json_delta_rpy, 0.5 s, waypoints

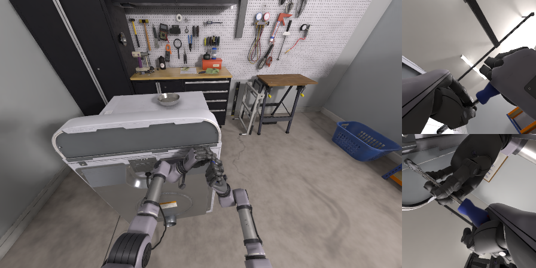R 570 -80 970, 14 -31 94, 0 95 31, 0, tips 28 63 111, 22 43 67, 5 45 67, -11 36 62, -27 36 54. L 646 -54 904, 18 -98 -3, -1 3 -100, 0, tips 15 -44 123, 21 -50 125, 5 -48 124, -11 -52 121, -29 -53 108. Base. Head 0 40. Camera 244 -1 1385, 77 0 -64, 0 -100 0

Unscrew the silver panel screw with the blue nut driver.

{"right": {"position": {"x": 1.5, "y": -3.6, "z": 0.4}, "rotation": {"roll": 1.4, "pitch": -0.3, "yaw": -0.7}, "thumb": {"thumb_x": -3.2, "thumb_y": -17.0, "thumb_z": 8.7}, "index": {"index_x": -0.5, "index_y": -3.9, "index_z": 2.7}, "middle": {"middle_x": 0.0, "middle_y": -10.2, "middle_z": 4.2}, "ring": {"ring_x": 0.0, "ring_y": -1.4, "ring_z": 7.0}, "little": {"little_x": 0.0, "little_y": -1.0, "little_z": 6.5}}, "left": {"position": {"x": 3.2, "y": 8.6, "z": 3.6}, "rotation": {"roll": 0.0, "pitch": -0.3, "yaw": 0.3}, "thumb": {"thumb_x": 7.3, "thumb_y": -38.4, "thumb_z": -24.8}, "index": {"index_x": -2.1, "index_y": 23.6, "index_z": -13.1}, "middle": {"middle_x": 0.0, "middle_y": 7.5, "middle_z": -5.5}, "ring": {"ring_x": 0.1, "ring_y": 4.1, "ring_z": -2.0}, "little": {"little_x": -0.9, "little_y": 0.4, "little_z": 0.0}}, "base": {"forward": -0.1, "left": -0.1, "turn_left": 0.0}}
